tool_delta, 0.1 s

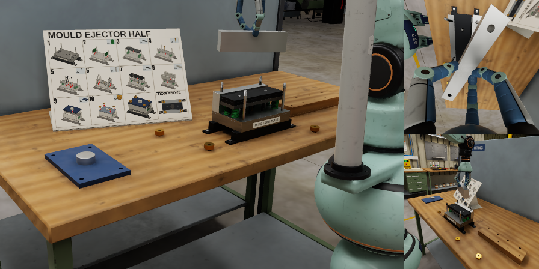R 149 188 1379, 1 100 1, -24 0 97, 16, tips 0 -35 146, 6 5 145, -4 5 146. Base. Camera 1380, 1 35 94, 100 -4 0

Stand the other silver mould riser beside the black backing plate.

R488452509501500478513t500532485i469481469m534479465 B500500500
